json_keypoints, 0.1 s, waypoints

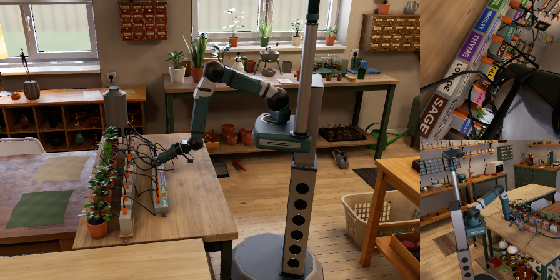R 636 208 82, 88 -26 -40, 29 96 2, 0, tips 17 36 106, 19 52 108, 7 45 63. Base. Camera -10 1789 909, 20 -90 -39, -98 -22 1
{"arm": {"points": [530.3, 239.5, 129.7, 632.9, 198.3, 82.1, 638.8, 217.4, 82.4], "thumb": [17.4, 36.0, 106.3], "index": [19.0, 52.0, 108.2], "middle": [6.8, 45.5, 62.6]}, "base": [0.0, 0.0, 0.000]}

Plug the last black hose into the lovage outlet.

{"arm": {"points": [530.5, 238.6, 121.5, 633.4, 197.8, 74.2, 639.4, 217.1, 74.8], "thumb": [18.5, 44.5, 102.1], "index": [21.1, 43.7, 102.9], "middle": [6.8, 44.6, 62.4]}, "base": [0.2, 0.0, 0.000]}
